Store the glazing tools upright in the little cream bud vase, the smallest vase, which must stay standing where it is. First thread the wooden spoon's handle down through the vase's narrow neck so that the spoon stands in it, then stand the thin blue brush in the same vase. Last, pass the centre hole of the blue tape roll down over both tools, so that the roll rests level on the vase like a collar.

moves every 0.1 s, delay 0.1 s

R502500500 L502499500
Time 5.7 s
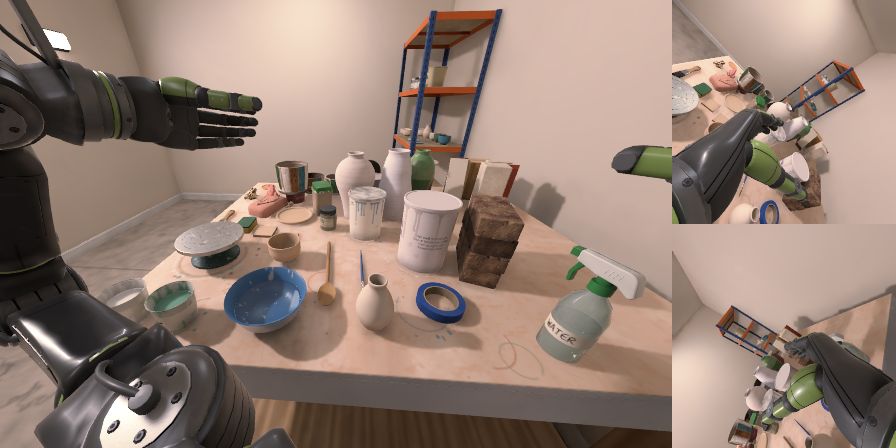C528 R556507285470496595595506530096t515488623i521606624m504606625r487607622l472604602e611527202 L470502339593509535536487408096t515512623i521394624m504394625r487393622l472396602e396559307

R502497500 L502497500
R502490500e500491500 L502490500e500491500
R501482500e500482501 L502482500e500483500
R501476499e499477501 L502475500e500477501
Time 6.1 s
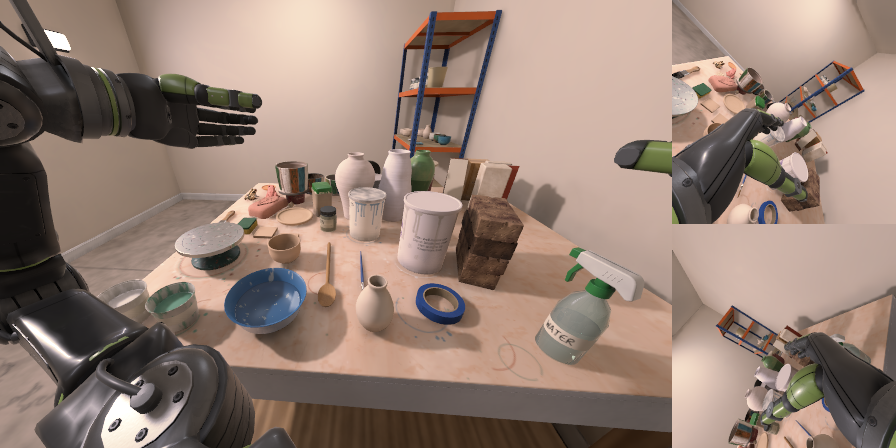C528 R556506285470496595595506530096t515488623i521606624m504606625r487607622l472604602e611528202 L470501339593509535536486408096t515512623i521394624m504394625r487393622l472396602e396560307

R502475500e499477500 L502474499e501476502
R502477500e499478500 L502476499e501477501
R502480500e500479500 L502479500e500480500
R502483499e501480501 L501482500e499483498
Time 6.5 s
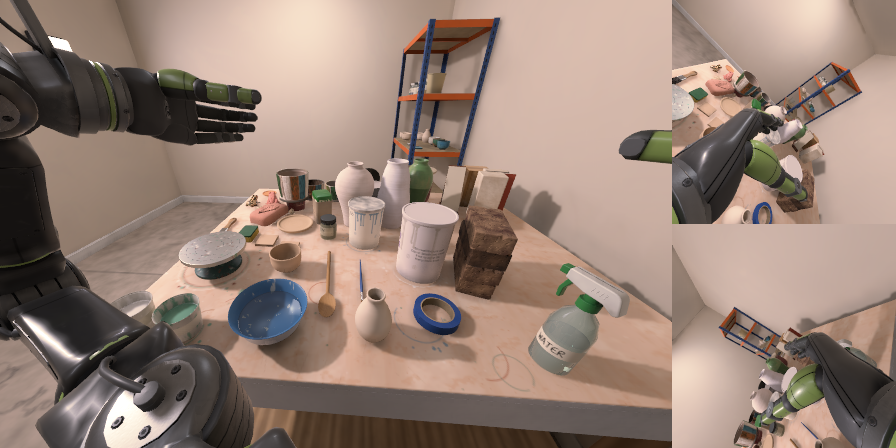C528 R555505285470496595595506530096t515488623i521606624m504606625r487607622l472604602e610527202 L470500339593509535536486408096t515512623i521394624m504394625r487393622l472396602e397558308

R502488499e501485501 L501487500e498488497
L502495499
hold
R501500500
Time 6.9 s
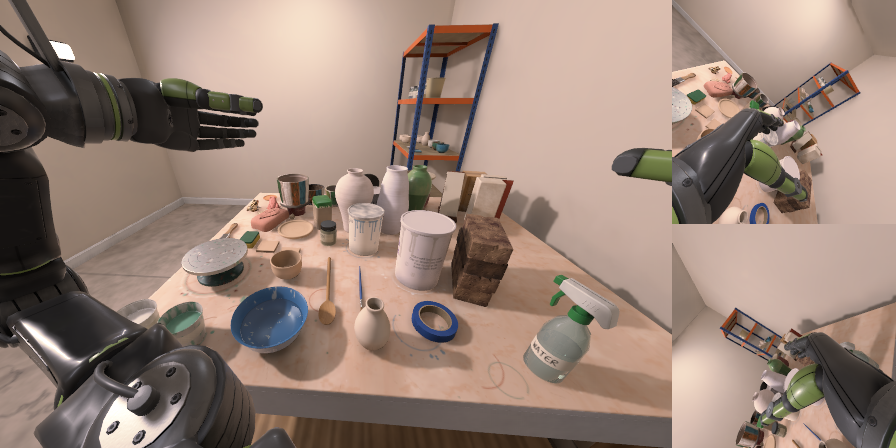C528 R556507285470496595595506530096t515488623i521606624m504606625r487607622l472604602e611527202 L470502339593509535536487408096t515512623i521394624m504394625r487393622l472396602e396559307

L501498500
hold
hold
Li498500500m500512501r500507501l500501500
Li496500500m500543488r500533498l502518507
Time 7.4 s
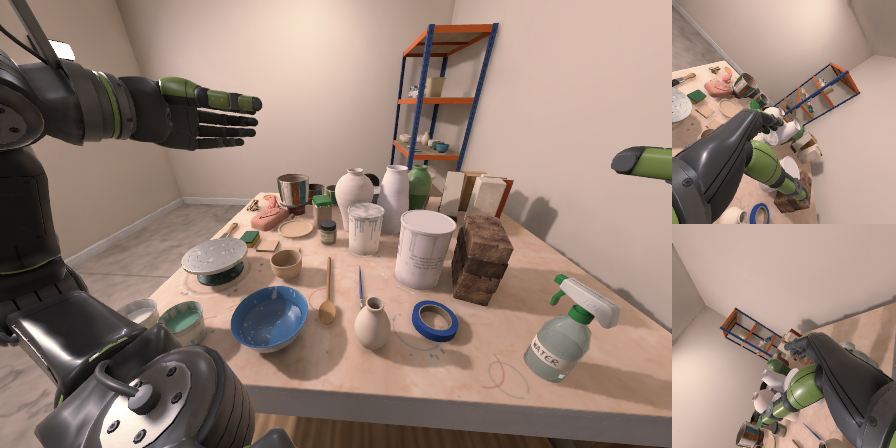C528 R555507285470496595595506530096t515488623i521606624m504606625r487607622l472604602e611527202 L470502339593509535536486408096t515512623i521394624m504394625r487393622l472396602e396559307

Li495500500m501559464r502562474l505549500
Lm502545454r502556453l507563475
Li498500500m502521464r503532451l505545455
Lm501505484l503517458
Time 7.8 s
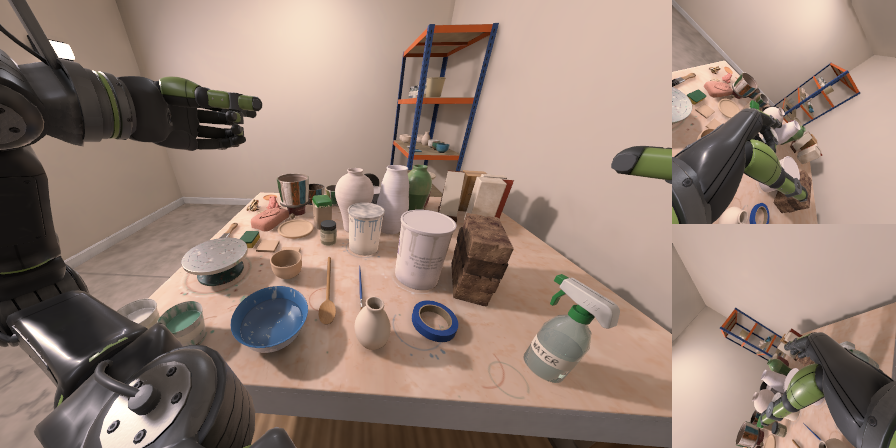C528 R555507285470496595595506530096t515488623i521606624m504606625r487607622l472604602e611527202 L470502339593509535536486408073t515512623i516396624m505454587r490458588l477455593e396559307

Lm501502493r500501490l500501479
Lm500500496l501500496
L502503502501501502500t500490501i499510501m500500497r500499496l501500497
L504510506504504505500t500488501i499511501
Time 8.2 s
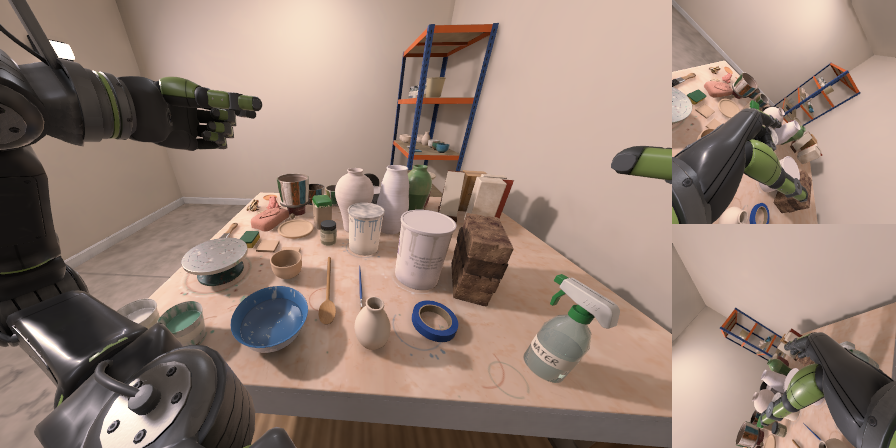C528 R555507285470496595595506530096t515488623i521606624m504606625r487607622l472604602e611527202 L470502339593509535536487408072t515512623i516395624m506456575r490460570l479462562e396559307

L506518511507508510500t500487501i500513501
L509528517511512515500t500490497i500513491
L511535520513514518500t500489490i500513486
L512538521514515519500t501487483i501511483
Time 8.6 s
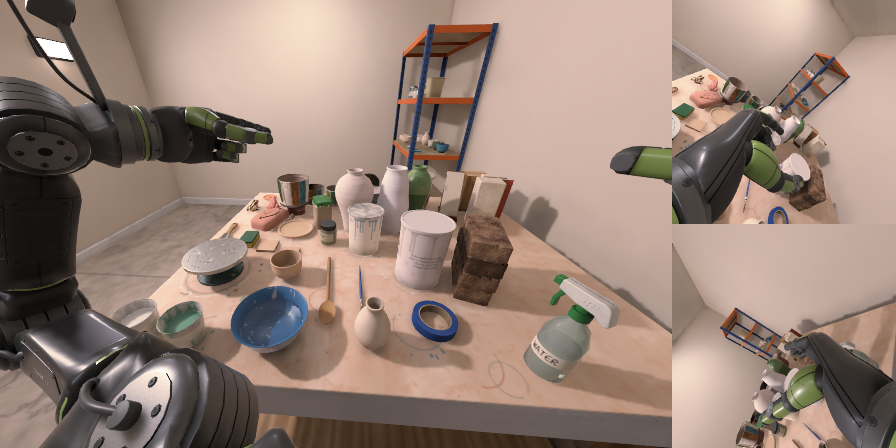C528 R555507285470496595595506530096t515488623i521606624m504606625r487607622l472604602e611527202 L473512344595521523523504403046t515496623i515415621m506456575r490460566l479461559e396568304

L512538521514516519500t501490486i502509490
L512538522514516519500t501489491i502510496
L513538522515515520500t499498499i500501500
L513538521515515520500t500492497i501506497m500500498r500500498l500499499e504508505
